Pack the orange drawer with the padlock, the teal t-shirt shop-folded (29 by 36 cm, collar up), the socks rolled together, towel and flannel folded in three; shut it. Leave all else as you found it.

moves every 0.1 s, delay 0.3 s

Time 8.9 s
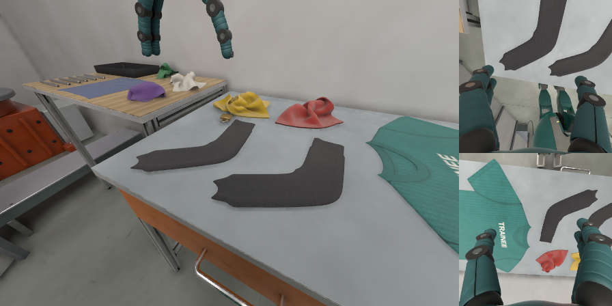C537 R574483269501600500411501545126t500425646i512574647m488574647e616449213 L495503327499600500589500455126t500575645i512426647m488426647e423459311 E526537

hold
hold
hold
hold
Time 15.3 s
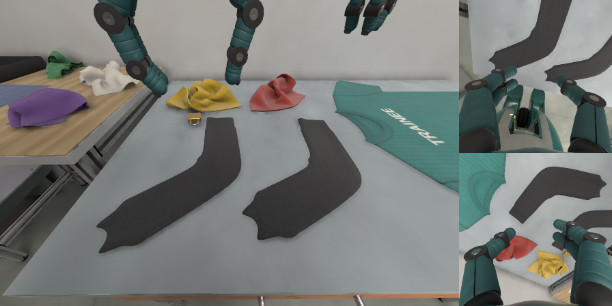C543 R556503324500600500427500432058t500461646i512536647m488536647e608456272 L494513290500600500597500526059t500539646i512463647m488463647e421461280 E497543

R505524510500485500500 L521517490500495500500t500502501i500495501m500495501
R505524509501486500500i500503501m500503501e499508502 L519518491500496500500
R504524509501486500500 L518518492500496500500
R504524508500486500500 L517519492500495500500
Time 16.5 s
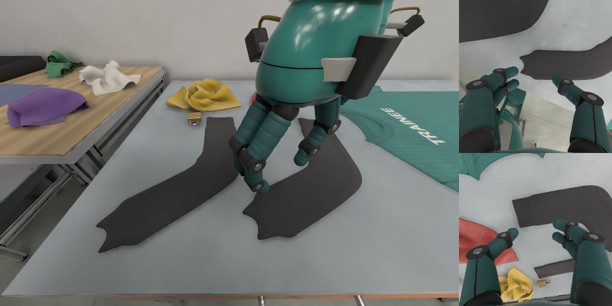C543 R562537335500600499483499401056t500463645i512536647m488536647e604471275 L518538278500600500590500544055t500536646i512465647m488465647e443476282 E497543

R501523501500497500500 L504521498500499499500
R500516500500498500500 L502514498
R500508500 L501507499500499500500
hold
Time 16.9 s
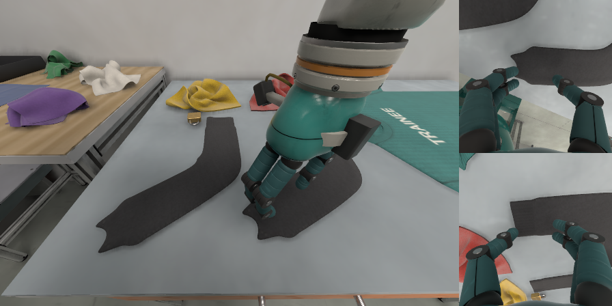C543 R563549336500600499489499401056t500463645i512536647m488536647e602477275 L521549277500600500589500546055t500536646i512465647m488465647e446482280 E497543

hold
hold
hold
R500501500 L500501500
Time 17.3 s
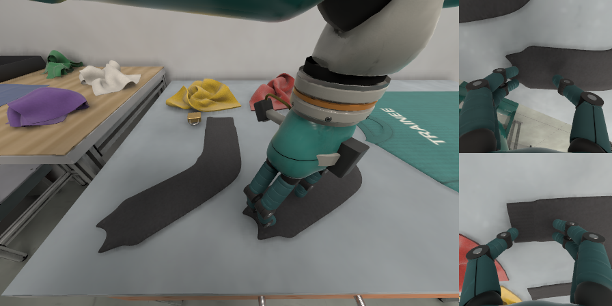C543 R563551336500600500490500400056t500463645i512536647m488536647e601478275 L521551276500600500588500547055t500536646i512465647m488465647e446483280 E497543

R500502500 L500502500
R500503500 L500503500
R500503500 L500503500
R500503500 L500503500
R500503500 L500502500
R500503500 L500502500
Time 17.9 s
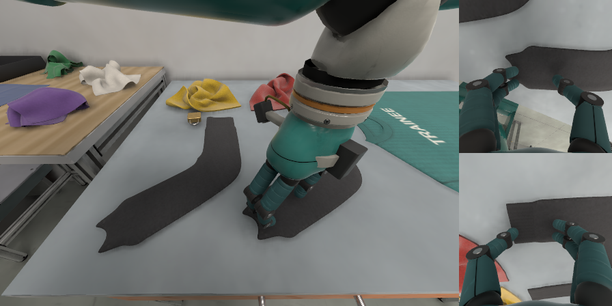C543 R563552336500600500490500400056t500463645i512536647m488536647e601479275 L521552276500600500588500547055t500536646i512465647m488465647e446484280 E497543

R499503500 L500503500
R499503500 L500503500
R500503500 L500502500
R500503500 L500502500
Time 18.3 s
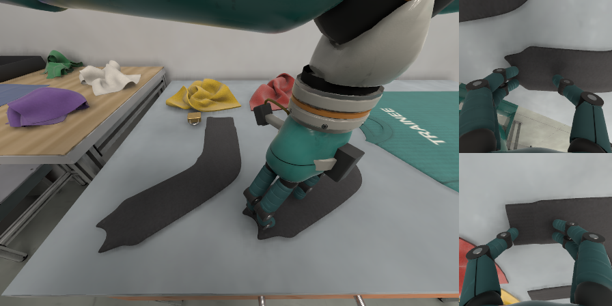C543 R563553336500600500490500400056t500463645i512536647m488536647e601480275 L521553276500600500588500547055t500536646i512465647m488465647e446484279 E497543

R500502500 L500503500
R500501500
hold
hold
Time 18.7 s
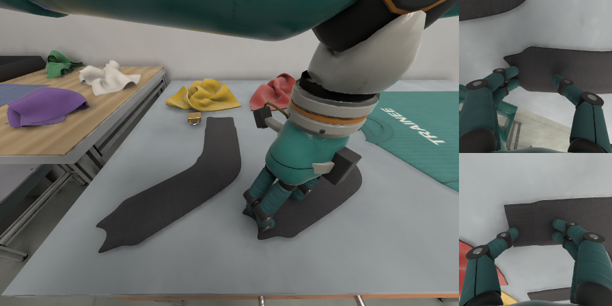C543 R563555336500600500490500400056t500463645i512536647m488536647e601480275 L521554276500600500588500547055t500536646i512465647m488465647e447485279 E497543

R500501500
R500502500 L500501500
R500503500 L500503500
R500503500 L500503500
R500503500 L500502500
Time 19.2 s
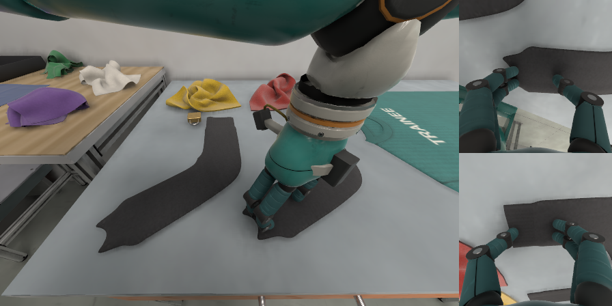C543 R563555336500600500490500400056t500463645i512536647m488536647e600480275 L521555276500600500588500547055t500536646i512465647m488465647e447485279 E497543

L500503500
Rt500500501
L500502501
L500502501
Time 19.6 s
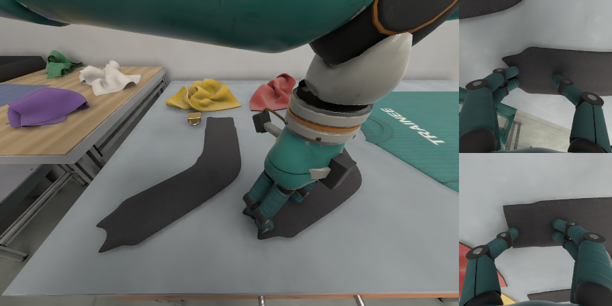C543 R563556336500600499490499400056t500463645i512536647m488536647e600481275 L521556276500600500588500547055t500536646i512465647m488465647e447486279 E497543

L500502500i500499500
Rm500500499
Lm500499500
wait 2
R500502500m500500501
Lt500501499
Li500499501
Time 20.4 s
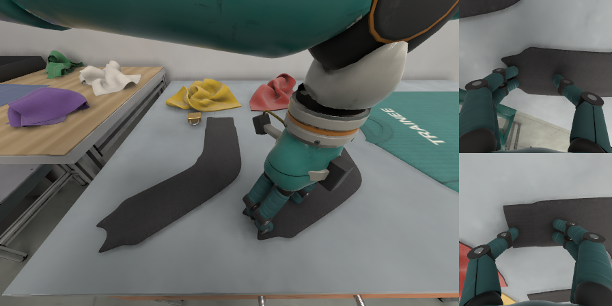C543 R563555336500600500490500400056t500463646i512536647m488536647e600481275 L521556276500600500588500547055t500537645i512465647m488465646e447486279 E497543

Ri500499500
hold
Rt500505500i500495500m500495500 Lt500496500i500505500m500505500
Lt500496501
Rt500505500i500495500m500495500 Lt500496501
Rt500506500i500495500m500495500 Lt500496500i500505500m500505500
R501503500t500506500i500495500m500495500 L500503500t500495500i500505500m500505500
Rt500506500i500495500m500495500 Lt500495500i500505500m500505500
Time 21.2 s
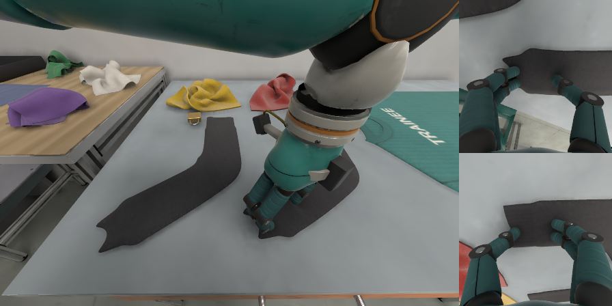C543 R563555337500600500490500400048t500467646i512532647m488532647e600481275 L521556276500600500588500547049t500534645i512468646m488468646e447486279 E497543

Rt500506500i500495500m500494500 L500502500t500495500i500504500m500505500
Rt500506500i500495500m500494500 Lt500495500i500504500m500505500
Rt500506500i500495500m500494500 Lt500495500i500504500m500505500
R501503499500500500500t500506500i500495500m500494500 Lt500495500i500504500m500504500
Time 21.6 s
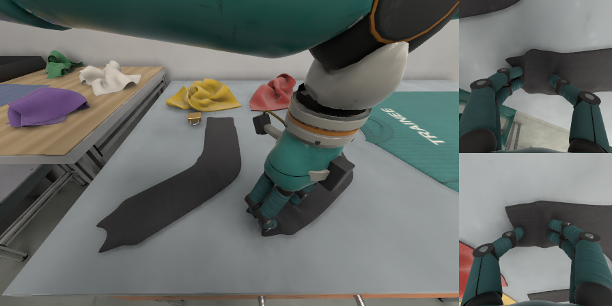C543 R563555337500600500490500400036t500474646i512527647m488526647e600481275 L521556276500600500588500547039t500529645i512473646m488474646e447486279 E497543

Rt500506500i500495500m500494500 L499503500t500495500i500504500m500504500
Rt500505500i500495500m500494500 Lt500495500i500504500m500504500
Rt500505500i500495500m500494500 L499502500t500495500i500504501m500504501
Rt500505500i500495500m500494500 Lt500495500i500504501m500504501
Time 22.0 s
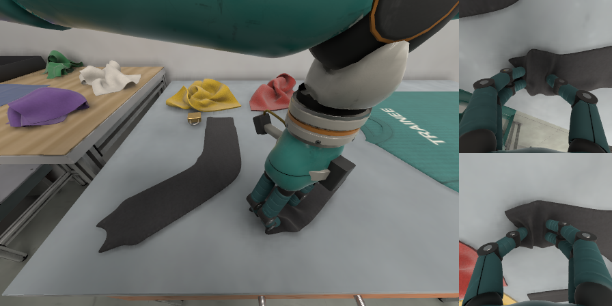C543 R563555336500600500490500400026t500480646i512523647m488522647e601481275 L521556276501600500588500547032t500526646i512477646m488478646e447486279 E497543

Rt500505500i500495500m500493499 Lt500494500i500504500m500505500
Rt500505500i500494500m500493499 L499503500t500494500i500505500m500506500
Rt500505500i500494500m500493499 Lt500494500i500505500m500506500
Rt500505500i500494500 Lt500499499i500505500m500505500
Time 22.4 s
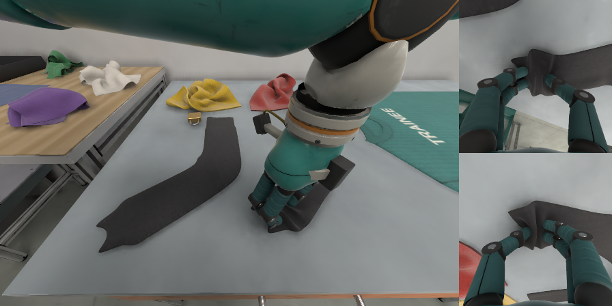C543 R563555336500600500490500400014t500486645i512518647m488516647e601481275 L521556277501600500588499547023t500522646i512482647m488484647e447486279 E497543

Rt500505500i500494500m500494500 Li500505500m500506500
Rt500505500i500494499m500494499 L498503499i500505500m500506500
Rt500505500i500493499m500493499 Li500505500m500506500
R501503501t500506500i500493499m500497499 Lt500499500i500505500m500506500
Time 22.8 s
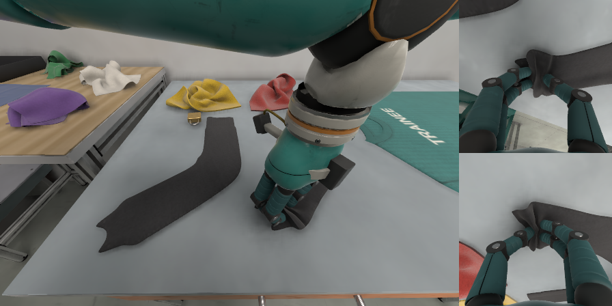C543 R563555336500600500490500400006t500491646i512514647m488513647e601481275 L521556277501600500588499547017t500522646i512487647m488489647e447486279 E497543

Rt500501500 Lt500499500i500505500m500505500
Rt500502499i500498499m500496499 Li500505500m500505500
R501503500t500512494i500489496m500487496 Li500505500m500504500
Rt500522488i500482492m500480492 Li500505500
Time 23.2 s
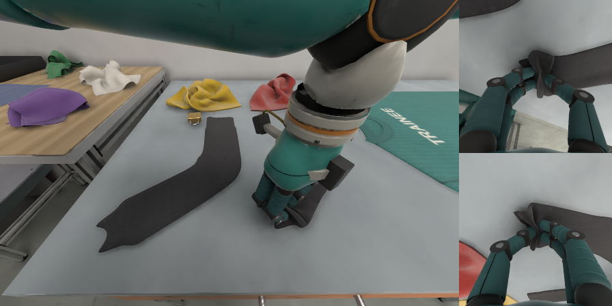C543 R563555336500600500490500400002t500493647i512512648m488513648e601481275 L521556277501600500588499547011t500523646i512493646m488497647e447486279 E497543

Rt500528482i500476488m500475487 Li500502500m500501500
Lt500488496i500506497m500508496
Rm500476488 Lt500478491i500513492m500515491
R500503501 Lt500471486i500518489m500520488
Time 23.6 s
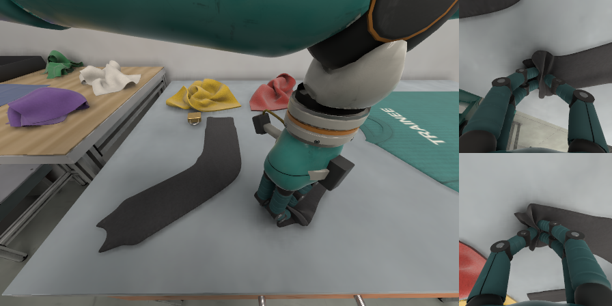C543 R563555336500600500490500400000t500495645i512511647m488511648e601481275 L521556277501600500588499547007t500523646i512498646m488500647e447486279 E497543

Lt500477488m500517490
Lt500477489i500513493
L500502500
R501503500 L500503500
hold
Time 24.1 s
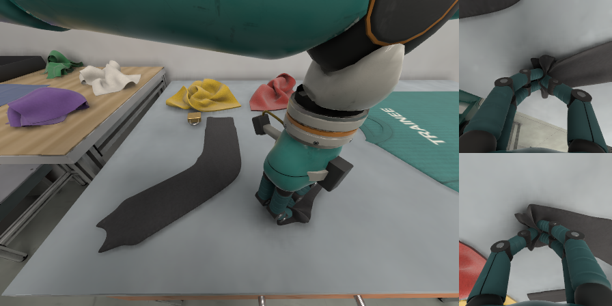C543 R563555336500600500490500400000t500496645i512510647m488511647e601481275 L521557277500600500588500547000t500516644i512504643m488504645e447486279 E497543

hold
R501504501
hold
hold
hold
R501503500
hold
hold
hold
L500502500
hold
hold
hold
hold
hold
hold
hold
hold
L500503500
hold
hold
L500502500
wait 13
R501499500 L499498500
R500494500 L499493500
R499488500 L498487500
R498483500 L497482501
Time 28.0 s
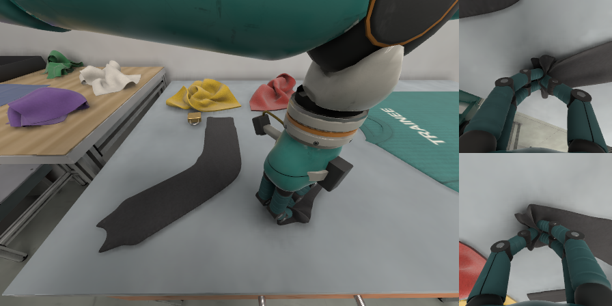C543 R563555336500600500490500400000t500496645i512510647m488511647e601480275 L521556276500600500588500547000t500516644i512504643m488503645e447486279 E497543

R497483499 L496482500
R496485499 L495484500
R495488500500499500500 L494488500
R493491500 L493491500500499501500
